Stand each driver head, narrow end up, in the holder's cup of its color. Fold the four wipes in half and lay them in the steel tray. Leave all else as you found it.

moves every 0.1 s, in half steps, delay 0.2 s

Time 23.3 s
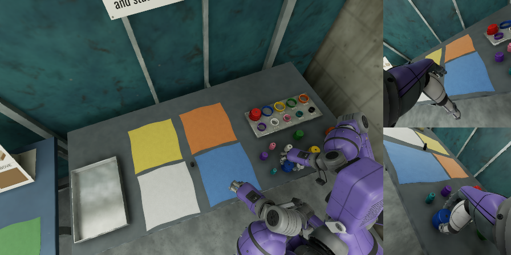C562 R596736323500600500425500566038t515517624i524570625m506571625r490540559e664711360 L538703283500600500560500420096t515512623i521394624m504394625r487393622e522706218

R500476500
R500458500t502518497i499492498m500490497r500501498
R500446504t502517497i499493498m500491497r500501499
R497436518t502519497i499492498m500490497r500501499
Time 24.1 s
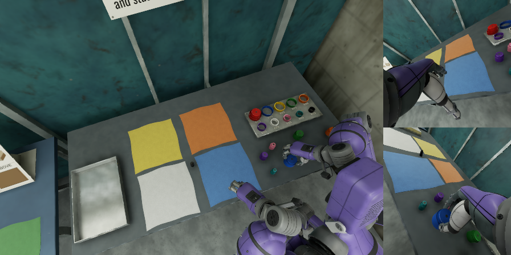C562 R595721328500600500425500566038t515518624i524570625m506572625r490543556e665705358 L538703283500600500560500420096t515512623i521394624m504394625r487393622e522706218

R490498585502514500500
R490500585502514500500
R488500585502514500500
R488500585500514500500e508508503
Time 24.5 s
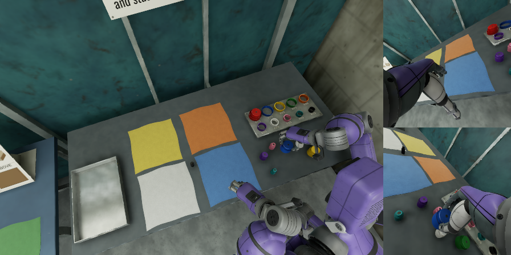C562 R593720346500600500432500574037t515518624i524569625m507571625r490544556e667709359 L538703283500600500560500420096t515512623i521394624m504394625r487393622e522706218

R488500587500512500500e506504502
R490498585502512500500
R490498585502514502500
R490498583502514502500
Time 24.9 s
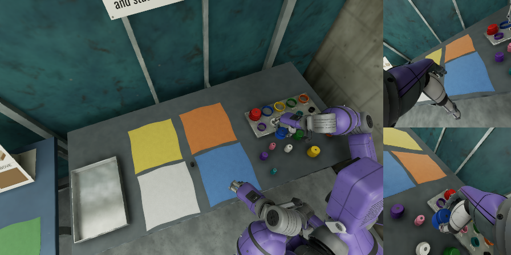C562 R590720364501600499440501580037t515518624i524569625m507571625r490544556e668710360 L538703283500600500560500420096t515512623i521394624m504394625r487393622e522706218

R490500583500512500500
R488500583500512500500
R488498585502514500500
R488498583502514502500
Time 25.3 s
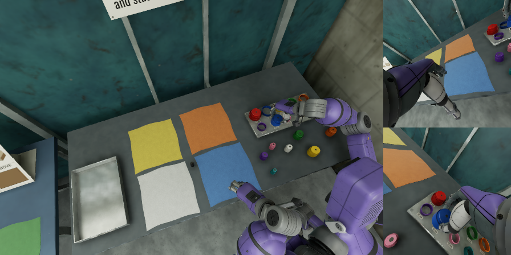C562 R588720381501600499448501585037t515518624i524569625m507572625r490544556e665711360 L538703283500600500560500420096t515512623i521394624m504394625r487393622e522706218

R489504577502514502500
R492522557
R494536532502504500500
R497538512
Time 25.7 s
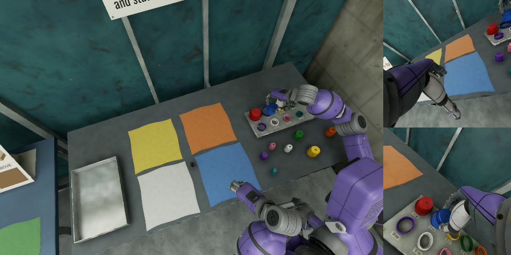C562 R586721398500600500456501590037t515518624i524569625m507572625r490544556e660711359 L538703283500600500560500420096t515512623i521394624m504394625r487393622e522706218

R498530504
R500514500
R500504498
Rt504523495i498490498m499486495
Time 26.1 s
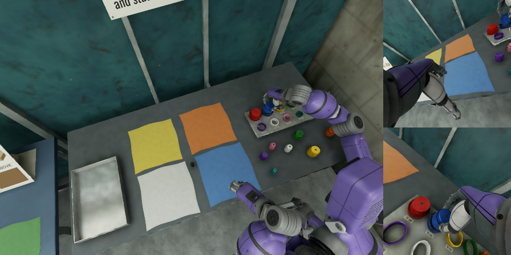C562 R586728401500600500457500590037t515518624i524569625m507572625r490544556e661714360 L538703283500600500560500420096t515512623i521394624m504394625r487393622e522706218

hold
hold
R500500500
R500504500
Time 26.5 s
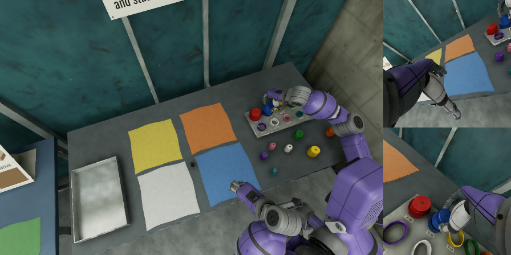C562 R586728401500600500457500590037t516518624i523570625m506571625r490544556e661714360 L538703283500600500560500420096t515512623i521394624m504394625r487393622e522706218

R500508500t501523495
R500510500
R500510500
R500510500
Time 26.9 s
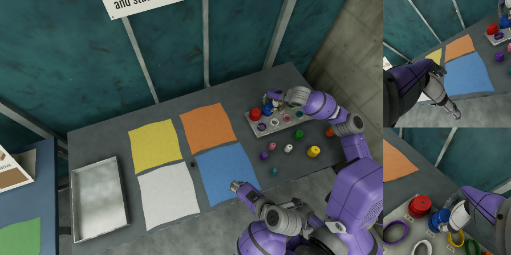C562 R586730401500600500457500590037t517518624i523570625m506571625r490544556e661715361 L538703283500600500560500420096t515512623i521394624m504394625r487393622e522706218

R500508500
R500508500
R500510500
R502510500t500523495m500486494
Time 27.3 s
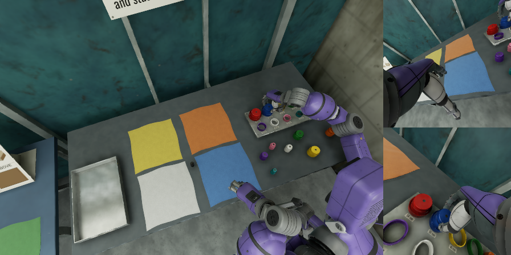C562 R586732401500600500457500590037t516518624i523570625m506571625r490544556e662716361 L538703283500600500560500420096t515512623i521394624m504394625r487393622e522706218

R502508500
R500506500
R500508500
R500498500
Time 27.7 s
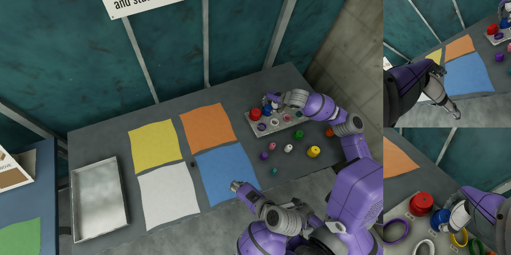C562 R586733401500600501457500590037t515518624i523569625m506571625r490544556e663717361 L538703283500600500560500420096t515512623i521394624m504394625r487393622e522706218

hold
hold
hold
R500500500
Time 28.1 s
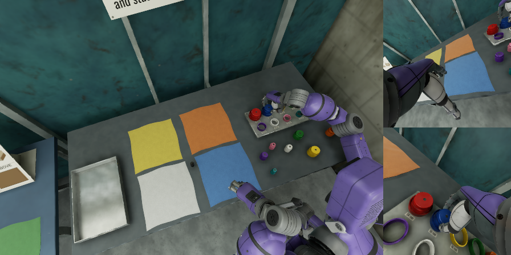C562 R586733401500600500457500590037t514518624i523569625m506571625r490544556e662717361 L538703283500600500560500420096t515512623i521394624m504394625r487393622e522706218

hold
Rt501513498i500495499m500492497
Rt500501500i500499500m500499500
Rt500499500i500501500m500501500
Rt500499500i500502500m500502500
Rt500499500i500502500m500503500
Rt500498500i500503500m500504500
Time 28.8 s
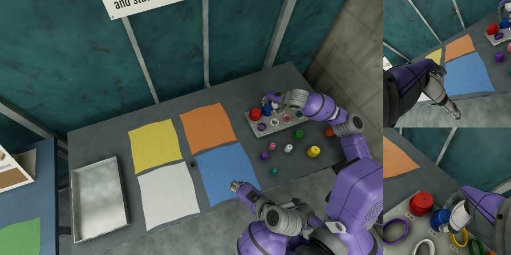C562 R586733401500600500457500590041t514515624i523571626m506572625r490544556e662717361 L538703283500600500560500420096t515512623i521394624m504394625r487393622e522706218

Rt500493500i500510500m500508500r500498503
Rt501493500i500511500m500509500r500499505
Rt501496500r500499505
Rt501500500r500499506
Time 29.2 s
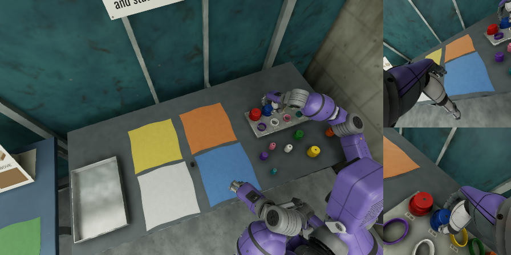C562 R586733401500600500457500590054t514510625i524579626m506580625r490542558e662717361 L538703283500600500560500420096t515512623i521394624m504394625r487393622e522706218

Rr500499505
Rt500501500r500499504
Rr500499503
hold
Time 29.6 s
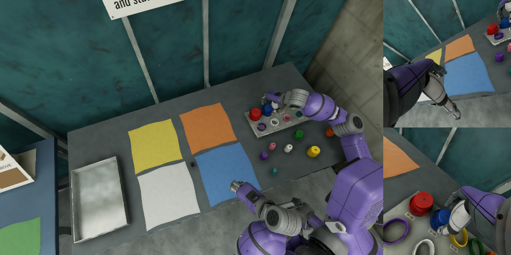C562 R586733401500600500457500590058t515510624i524583626m506583625r490541565e662717361 L538703283500600500560500420096t515512623i521394624m504394625r487393622e522706218

hold
R500490500t500499500i500502500m500501500
R500476498
R504460494i500501500
R509454487
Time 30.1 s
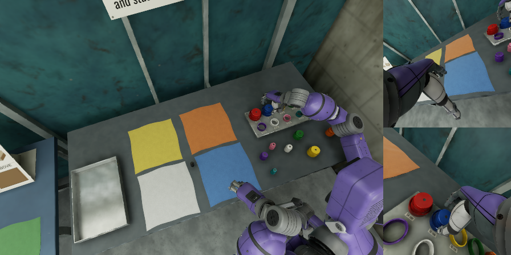C562 R586731401500600500457500590059t515509624i524584626m506584625r490540566e662716361 L538703283500600500560500420096t515512623i521394624m504394625r487393622e522706218

R522462470500492500500
R537478451500484500500
R548492439500480500500
R552498432498480500500
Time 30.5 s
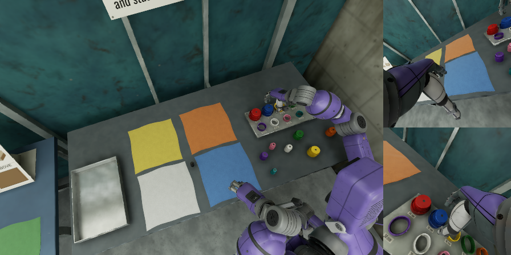C562 R590724395500600500452500588060t515509624i524584626m506584625r490540566e666713360 L538703283500600500560500420096t515512623i521394624m504394625r487393622e522706218

R551500430498480500500
R553500430498480500500
R553502428498480498500
R551502430498482498500
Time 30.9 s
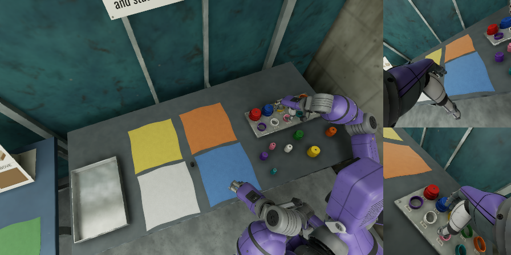C562 R601723380500600501440499580060t515509624i524584626m506584625r490540566e679716361 L538703283500600500560500420096t515512623i521394624m504394625r487393622e522706218

R551502430498480498500
R553500430498480500500
R553500428498480500500
R553500428498480500500e553504484
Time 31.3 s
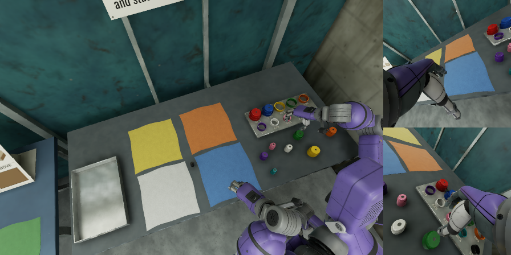C562 R611723366500600501429500571060t515509624i524584626m506584625r490540566e690718359 L538703283500600500560500420096t515512623i521394624m504394625r487393622e522706218

R551502430498480498500e549500483
R551500430498480498500
R550502432498478500500
R544506441498476500500
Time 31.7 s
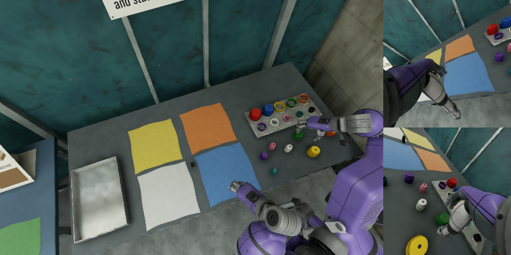C562 R622723351500600501420500560060t515509624i524584626m506584625r490540566e700718356 L538703283500600500560500420096t515512623i521394624m504394625r487393622e522706218

R535520454
R526532466498494498500
R515534481
R505530492
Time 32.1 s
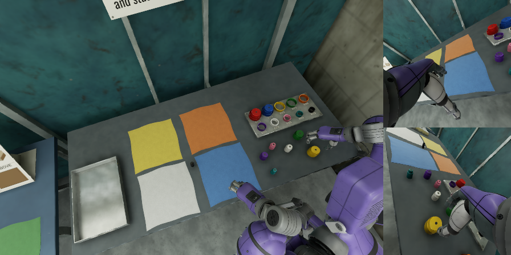C562 R630727341500600500414500551060t515509624i524584626m506584625r490540566e708721353 L538703283500600500560500420096t515512623i521394624m504394625r487393622e522706218

R500518498
R500506500
hold
hold
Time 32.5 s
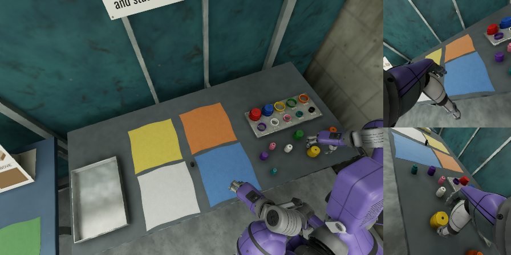C562 R631731340500600500414500551060t515509624i524584626m506584625r490540566e710723352 L538703283500600500560500420096t515512623i521394624m504394625r487393622e522706218

R500506500
R500512500
R500518500
R500520500
R500520500
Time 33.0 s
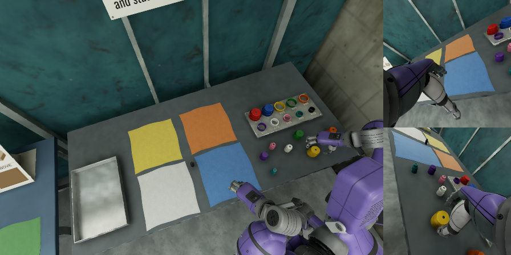C562 R631733340501600500414501551060t515509624i524584626m506584625r490540566e711724351 L538703283500600500560500420096t515512623i521394624m504394625r487393622e522706218

R500516500
hold
hold
hold
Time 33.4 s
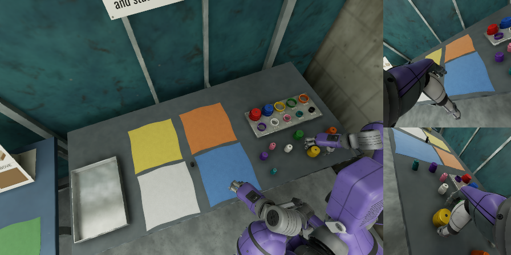C562 R631736340500600500414501551060t515509624i524584626m506584625r490540566e713725350 L538703283500600500560500420096t515512623i521394624m504394625r487393622e522706218

Rt500505500i500496500m500495500
hold
Rt500505500i500495500
Rt500504500i500495500m500495500
Rt500504500i500495500m500495500
Rt500504500i500495500
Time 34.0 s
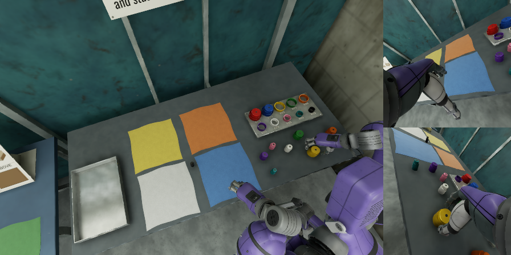C562 R631736340500600500414501551050t515514625i524580626m506579625r490540566e713725350 L538703283500600500560500420096t515512623i521394624m504394625r487393622e522706218

Rt500504500i500495500m500495500
Rt500504500i500494500m500496500
Rt500504500i500494500m500495500
Rt500504500i500494500m500495500
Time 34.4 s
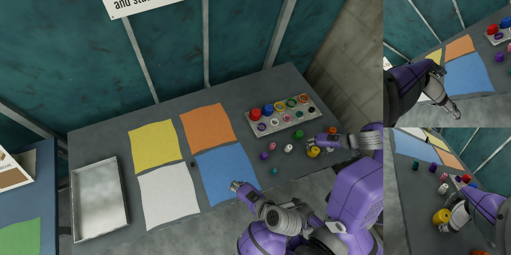C562 R631736340500600500414501551040t515518625i524573626m506573625r490540566e713725350 L538703283500600500560500420096t515512623i521394624m504394625r487393622e522706218

Rt499500500i500499500
Rm500498500
Rt500511498i500495499m500497499r500500499
Rt502520496i499490498m500494498r500500497
Rt502527493i499487496m499491496
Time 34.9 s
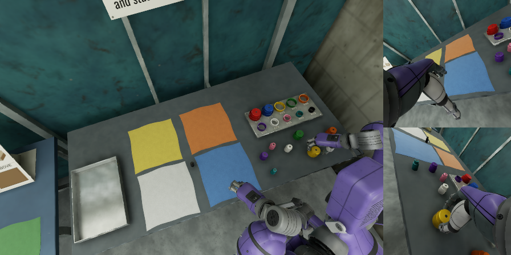C562 R631736340500600500414500551037t515518625i524570626m506569625r490540566e713725350 L538703283500600500560500420096t515512623i521394624m504394625r487393622e522706218

Ri498488497m499490496r500500497
Ri498488497m499489496r500500497
Rt503525494
Ri499487497m500488496r500500497
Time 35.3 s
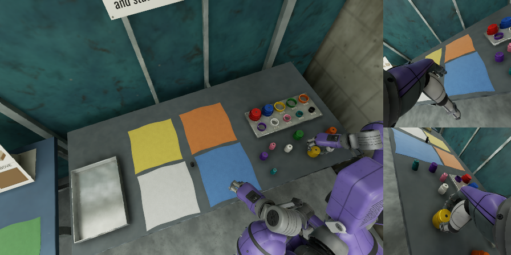C562 R631736340500600500414500551033t514520624i524568625m506569625r490540563e713725350 L538703283500600500560500420096t515512623i521394624m504394625r487393622e522706218

hold
Rr500501497
R500494502
R500484502
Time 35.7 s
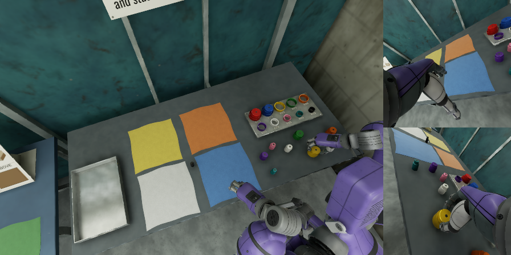C562 R631736340500600500414500551033t514520624i524568626m506569625r490541559e713725350 L538703283500600500560500420096t515512623i521394624m504394625r487393622e522706218

R500466500i498487496r500501498e490484505
R500450500
R497440510
R488436527500504500500r500501499
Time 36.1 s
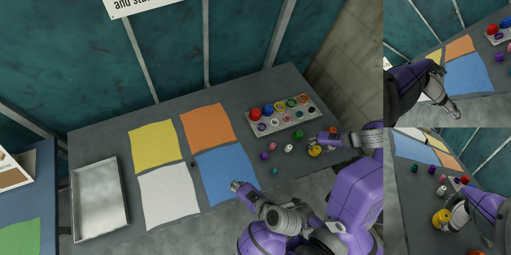C562 R631730341500600500414500551033t514521624i524568626m506569626r490542557e711722351 L538703283500600500560500420096t515512623i521394624m504394625r487393622e522706218

R481450545500510500500
R472470562500520500500
R469490574502524500500
R466498583502526500500e471496512
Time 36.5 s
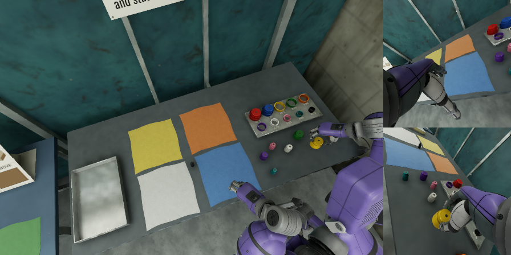C562 R627720349500600499418501557033t514521624i524568626m506569626r490543556e702718355 L538703283500600500560500420096t515512623i521394624m504394625r487393622e522706218

R466500585502524500500t504524493e473494510
R466500585502524502500
R466500585502524502500
R466502585502524500500
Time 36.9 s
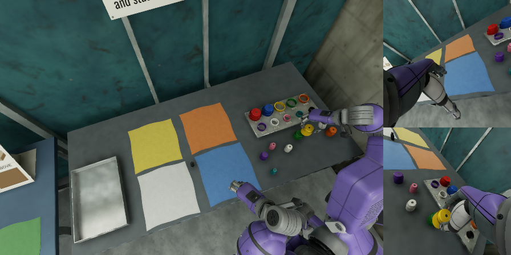C562 R620720366500600500429501571033t515521624i524569626m506569626r490543556e696717357 L538703283500600500560500420096t515512623i521394624m504394625r487393622e522706218

R464500585502524500500
R464500585502524502500
R466500585502524502500
R466500585502524500500
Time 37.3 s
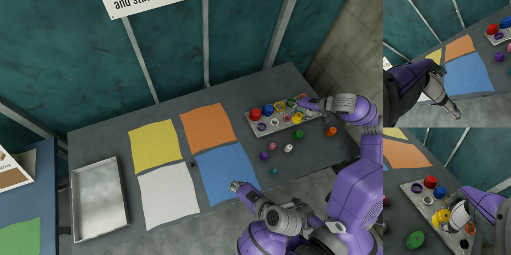C562 R613720384500600500442500582033t516521624i524569626m506569626r490543556e687717360 L538703283500600500560500420096t515512623i521394624m504394625r487393622e522706218

R466500583502524500500
R465500581502526502500
R472512566502520502500
R481530545502512500500
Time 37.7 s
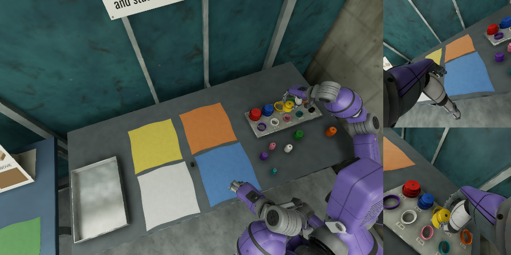C562 R606720400500600499457501590033t516521624i524569626m506569626r490543556e676714361 L538703283500600500560500420096t515512623i521394624m504394625r487393622e522706218

R490540525
R497538510
R500524502
hold
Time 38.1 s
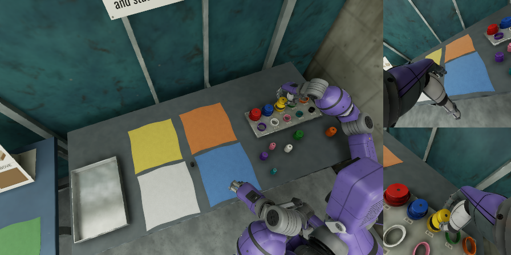C562 R603727407500600500462500592033t516521624i524569626m506569626r490543556e673717362 L538703283500600500560500420096t515512623i521394624m504394625r487393622e522706218

hold
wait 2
R500500500
R500504500
R500508498
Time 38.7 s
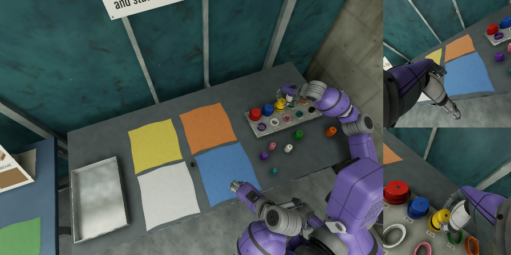C562 R603728407500600500462500592033t516521624i524569626m506569626r490543556e674718362 L538703283500600500560500420096t515512623i521394624m504394625r487393622e522706218

R502508498
R502508500
R500510500
R498510500t502523495i497486496m500487495
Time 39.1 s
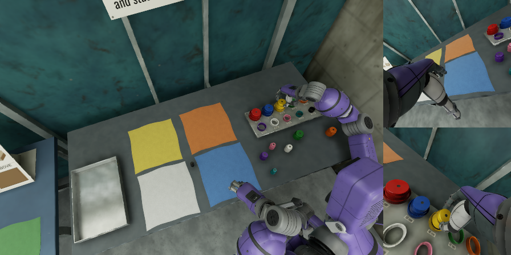C562 R604730407500600500462500592033t516521624i524569626m506569626r490543556e675719362 L538703283500600500560500420096t515512623i521394624m504394625r487393622e522706218

R500510500
R500508500
R500508500
R500508500
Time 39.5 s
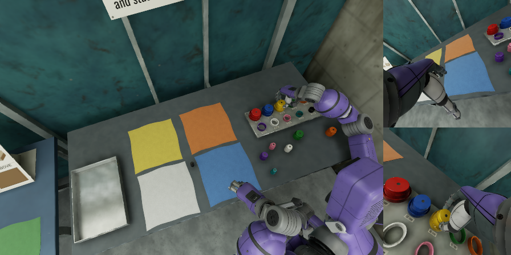C562 R604732407500600500462500592033t516520624i523569626m506569625r490543556e675720362 L538703283500600500560500420096t515512623i521394624m504394625r487393622e522706218

R500508500
R500508500
Rt502525493m500488495
R500500500
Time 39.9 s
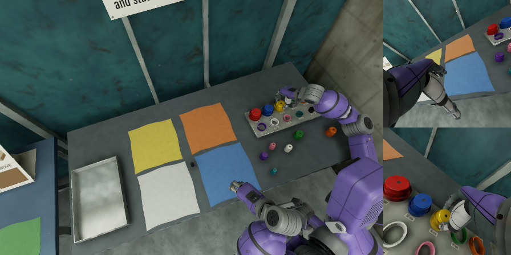C562 R603733407500600501462499592033t516520625i523568625m506569625r490543556e676721362 L538703283500600500560500420096t515512623i521394624m504394625r487393622e522706218

hold
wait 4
Rt501515497i499492498m500493497
Rt500503500i500499500m500499500
Rt500499500i500501500m500501500
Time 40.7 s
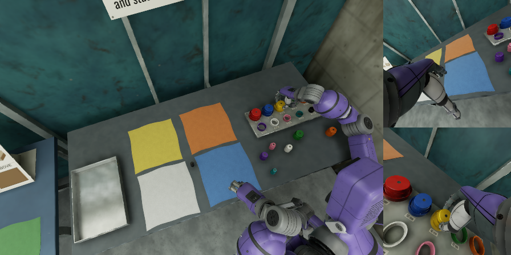C562 R603733407500600500462500592033t516520624i523568625m506569625r490543556e676721362 L538703283500600500560500420096t515512623i521394624m504394625r487393622e522706218

R502500500t500499500i500502500m500502500
Rt500499500i500502500m500503500
Rt500498500i500502500m500503500
Rt500493500i500508500m500508500r500499503
Rt500492500i500510500m500510500r500498506
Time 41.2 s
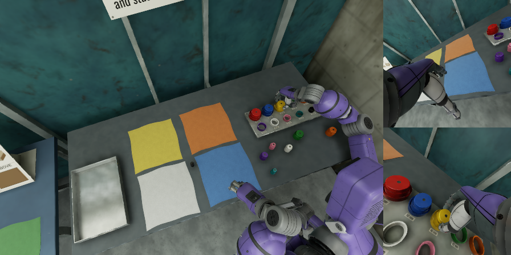C562 R604733407500600500462500592038t515518625i523571626m506571625r490543556e676721362 L538703283500600500560500420096t515512623i521394624m504394625r487393622e522706218

Rt500496500m500508500r500498508
hold
Rr500499504
Rr500500503
